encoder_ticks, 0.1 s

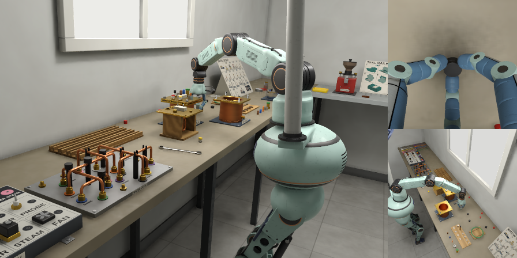R joints 33 64 48 3 63 -94, 563 -370 875, 0 0 -100, 50 86 0, 17, tips 0 -15 146, 14 8 146, -16 9 146. Torso joints 303. Base. Camera -290 1300 1306, 44 -85 -28, -88 -47 5
2419,2777,2596,2087,2767,980,17,0,-15,146,14,8,146,-16,9,146,303,0,0,2048

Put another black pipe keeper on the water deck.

2411,2725,2642,2086,2772,982,2,0,-10,144,7,4,143,-9,6,142,304,0,0,2048
